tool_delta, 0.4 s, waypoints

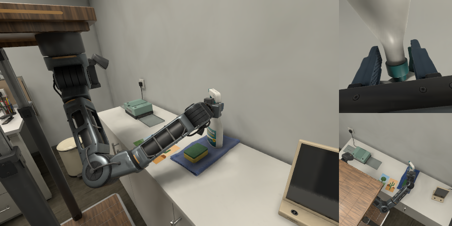R 185 265 661, 51 19 84, -86 1 52, 48. Camera 471, -3 39 92, 100 9 0

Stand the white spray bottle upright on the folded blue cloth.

R501500487500500500501
